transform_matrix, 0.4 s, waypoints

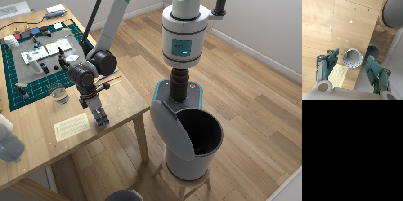R 746 -321 52, 1 0 -100, 71 71 1, 90. Camera 1162 54 729, -62 -17 -76, -21 98 -5
matrix: -0.708 0.706 0.006 0.746 0.706 0.708 0.002 -0.321 -0.003 0.006 -1.000 0.052; gripper: 0.090

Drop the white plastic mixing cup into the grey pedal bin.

matrix: -0.708 0.706 0.006 0.746 0.706 0.708 0.002 -0.321 -0.003 0.005 -1.000 0.040
